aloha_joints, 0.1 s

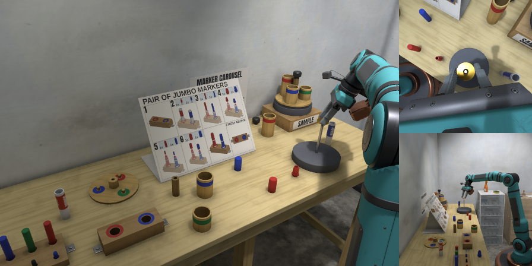R joints 53 11 87 25 84 83, 560 -509 980, 33 27 -90, 64 -76 0, 41. Camera -35 424 1483, 73 -48 -49, -55 -83 0
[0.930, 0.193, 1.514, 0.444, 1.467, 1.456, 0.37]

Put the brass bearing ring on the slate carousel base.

[0.930, 0.193, 1.528, 0.445, 1.455, 1.450, 0.28]
